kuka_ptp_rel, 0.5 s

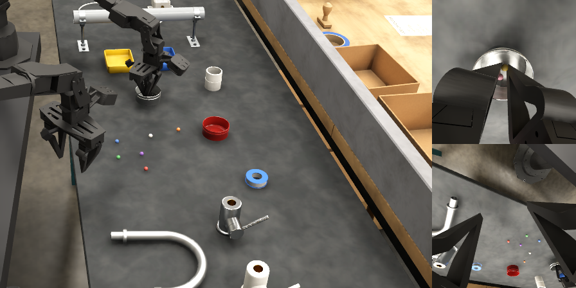R joints 44 0 104 0 75 -1, 314 -225 129, 0 0 -100, -70 71 0, 66. L joints 32 37 70 0 73 0, 496 196 17, -1 0 -100, 53 85 -1, 8. Camera 384 -1267 977, 17 78 -61, 99 -14 9

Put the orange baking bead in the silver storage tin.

R: GRIP(65.7)
L: PTP_REL {A1 0.00, A2 0.02, A3 0.06, A4 -0.01, A5 0.14, A6 0.00}
L: GRIP(23.2)
